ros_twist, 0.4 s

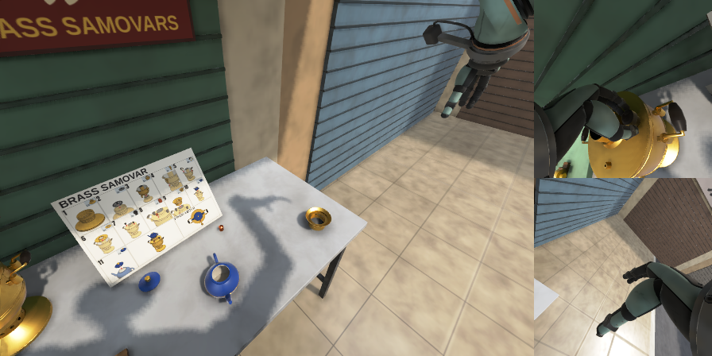R 519 -439 530, 1 0 -100, 50 -87 1, 81, tips 13 -10 103, 18 89 104, 3 90 105. L 433 592 246, 0 -1 -100, -44 -90 0, 28, tips 13 -19 105, 19 -59 105, 5 -60 106. Base. Camera 131 -8 689, 77 -9 -63, -10 -99 1

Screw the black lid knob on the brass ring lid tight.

right_twist: {linear: {x: 0.002, y: 0.000, z: -0.001}, angular: {x: 0.00, y: 0.00, z: 0.00}}
right_gripper: {position: 0.081}
right_thumb: {thumb_x: 0.000, thumb_y: 0.000, thumb_z: 0.000}
right_index: {index_x: 0.000, index_y: 0.000, index_z: 0.000}
right_middle: {middle_x: 0.000, middle_y: 0.000, middle_z: 0.000}
left_twist: {linear: {x: 0.003, y: -0.002, z: 0.002}, angular: {x: 0.02, y: 0.01, z: 0.74}}
left_gripper: {position: 0.028}
left_thumb: {thumb_x: 0.000, thumb_y: 0.000, thumb_z: 0.000}
left_index: {index_x: 0.000, index_y: 0.000, index_z: 0.000}
left_middle: {middle_x: 0.000, middle_y: 0.000, middle_z: 0.000}
cmd_vel: {linear: {x: 0.000, y: 0.000}, angular: {z: 0.000}}
